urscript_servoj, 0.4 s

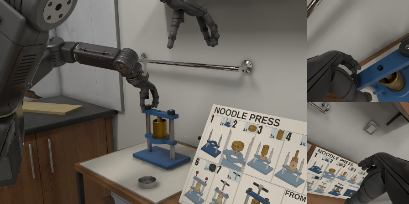R joints 157 29 -129 86 119 -71 42, 524 -159 460, 0 0 -100, 100 0 0, 81, tips 13 -10 103, 18 89 104, 3 90 105, -11 90 102, -24 88 86. L joints 126 55 -124 107 71 -76 86, 555 311 207, 0 0 -100, -82 -57 1, 50, tips 12 -7 105, 20 -70 105, 6 -69 105, -9 -34 55, -18 -33 50. Torso joints 638. Base. Camera 191 -936 515, 28 93 -22, 95 -30 -4
servoj([2.7428, 0.5097, -2.2563, 1.4938, 2.0825, -1.2428, 0.7377]) # right
rq_move(0) # right
set_thumb([0.013, -0.010, 0.103]) # right
set_index([0.018, 0.089, 0.104]) # right
set_middle([0.003, 0.090, 0.105]) # right
set_ring([-0.011, 0.090, 0.102]) # right
set_little([-0.024, 0.088, 0.086]) # right
servoj([2.1962, 0.9643, -2.1618, 1.8591, 1.2362, -1.3349, 1.5036]) # left
rq_move(97) # left
set_thumb([0.012, -0.007, 0.105]) # left
set_index([0.020, -0.070, 0.105]) # left
set_middle([0.006, -0.069, 0.105]) # left
set_ring([-0.009, -0.034, 0.055]) # left
set_little([-0.018, -0.033, 0.050]) # left
set_torso([0.638])
set_base([0.000, 0.000, 0.0000])

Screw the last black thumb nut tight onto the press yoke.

servoj([2.7439, 0.5095, -2.2559, 1.4953, 2.0828, -1.2430, 0.7389]) # right
servoj([2.3133, 0.7736, -2.3960, 1.7434, 1.3965, -1.4102, 1.8749]) # left
rq_move(95) # left
set_thumb([0.012, -0.008, 0.105]) # left
set_index([0.021, -0.070, 0.106]) # left
set_middle([0.005, -0.071, 0.105]) # left
set_ring([-0.009, -0.034, 0.056]) # left
set_base([0.000, 0.000, -0.0003])
